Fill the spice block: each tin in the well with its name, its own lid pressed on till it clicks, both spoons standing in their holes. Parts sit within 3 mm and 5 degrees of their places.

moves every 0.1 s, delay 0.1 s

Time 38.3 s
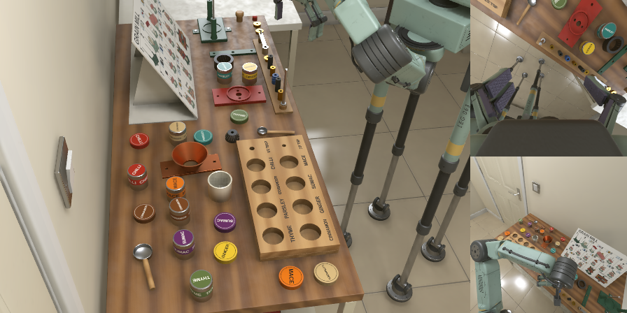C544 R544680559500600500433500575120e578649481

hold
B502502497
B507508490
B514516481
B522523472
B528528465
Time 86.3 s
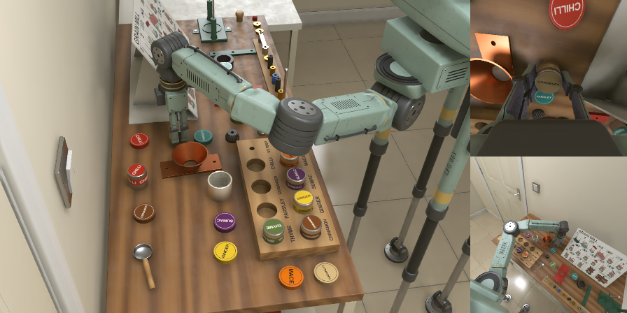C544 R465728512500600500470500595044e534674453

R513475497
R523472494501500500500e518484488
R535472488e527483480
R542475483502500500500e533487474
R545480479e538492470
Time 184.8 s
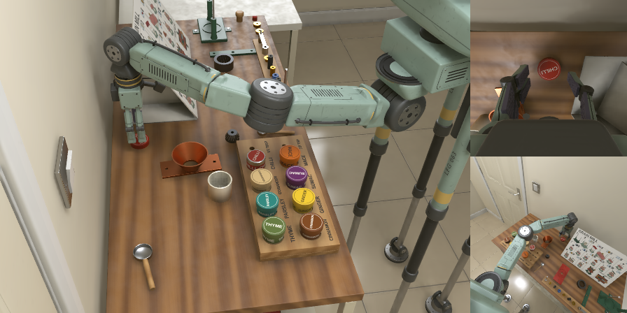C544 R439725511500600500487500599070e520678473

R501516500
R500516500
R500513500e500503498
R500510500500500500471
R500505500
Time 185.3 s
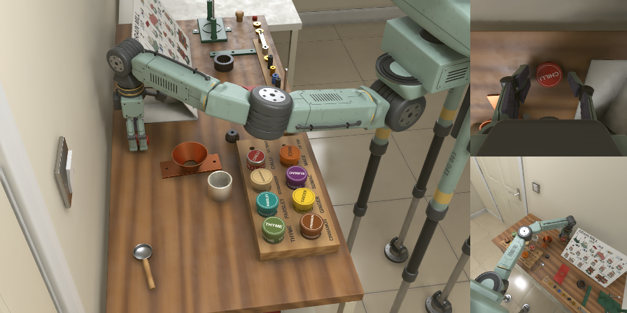C544 R439733511499600500487500599070e521681471

R500503500
hold
hold
hold
hold
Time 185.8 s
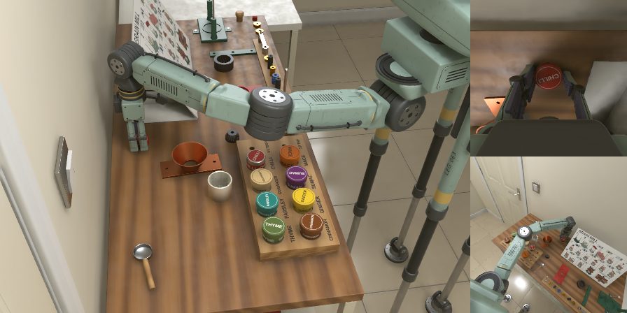C544 R439735511499600500487500599051e521681471

hold
R501491500
R503482499
R511474495501500500500
R521470491
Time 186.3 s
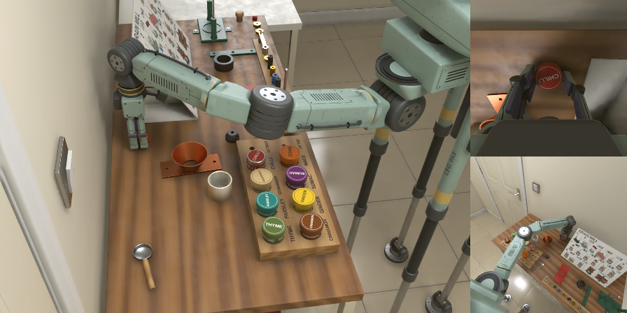C544 R441729511499600500487500599050e522678469

R532471486502500500500e523480469
R539475483503500499500
R544479481503500499500
R547482480503500499500
R548485480504500499500e538492463
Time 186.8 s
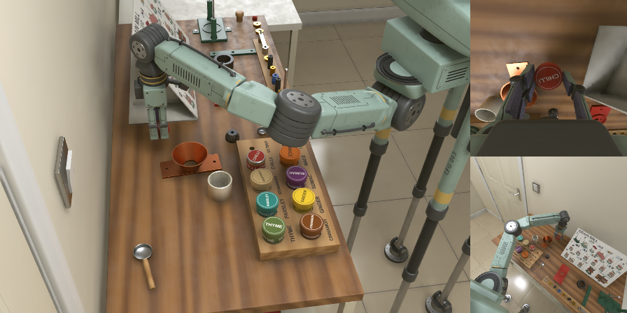C544 R460716502498600504487496599050e538670449

R548487480505500499500e541493465
R547489480504500499500
R549490479504500499500
R550492479504500499500
R549495479504501499500e547505474
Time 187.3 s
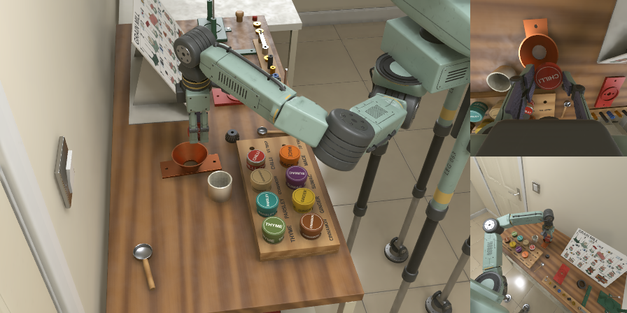C544 R486709491498599511486489598050e562669431

R547498480503501499500e546506478
R545502482502500499500e544509481
R537508485502500499500e537511485
R527512489
R514514494
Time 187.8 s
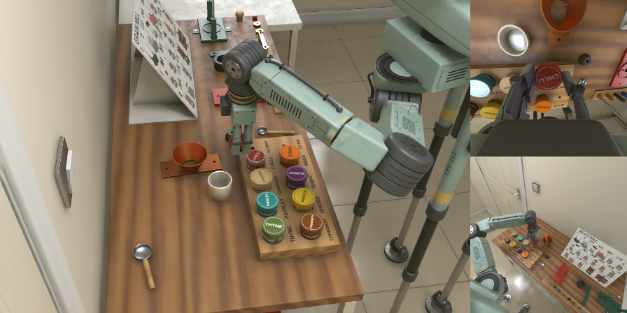C544 R509710481498599515487485598050e583674421

R505512498
R501508499
hold
R500500500
hold
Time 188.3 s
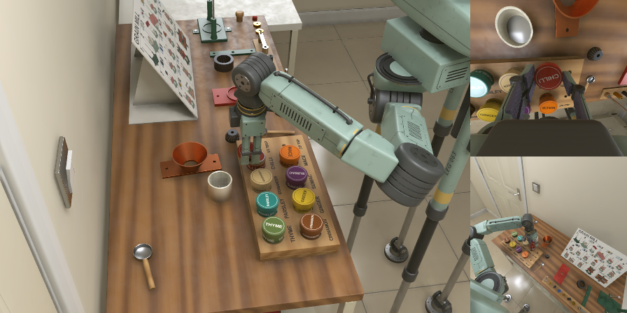C544 R511715480498599515487485598050e585676420

hold
R506502501
R511504501500500501500
R512504501
R510504501
R506505501
